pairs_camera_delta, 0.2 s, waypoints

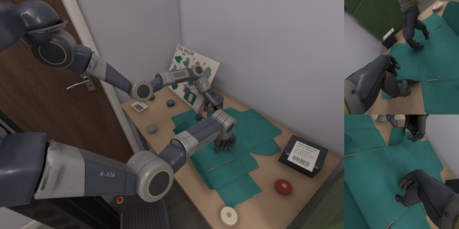R 212 154 735, -8 85 52, 61 -37 70, 25, tips 15 27 125, 21 67 126, 4 68 126, -13 67 122, -28 69 109. L 219 0 840, 19 78 60, -67 -35 66, 24, tips 22 -21 105, 16 -76 107, 6 -43 74, -10 -40 66, -21 -39 59. Base. Camera 649, -12 -74 -66

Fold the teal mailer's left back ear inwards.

R: position x=-5 y=+23 z=+10 rotation rx=-2.0 ry=-1.1 rz=+1.7 grip=+18 thumb thumb_x=+0 thumb_y=+0 thumb_z=+0 index index_x=+1 index_y=+24 index_z=+1 middle middle_x=+0 middle_y=+13 middle_z=+4 ring ring_x=+0 ring_y=+0 ring_z=+0 little little_x=+0 little_y=+1 little_z=+0 | L: position x=+22 y=+26 z=-17 rotation rx=-1.6 ry=-0.4 rz=-2.6 grip=+3 thumb thumb_x=-1 thumb_y=+4 thumb_z=+1 index index_x=+0 index_y=+0 index_z=+0 middle middle_x=+0 middle_y=+0 middle_z=+0 ring ring_x=+0 ring_y=+0 ring_z=+0 little little_x=+0 little_y=+0 little_z=+0 | base forward=+0 left=+1 turn_left=+0.0
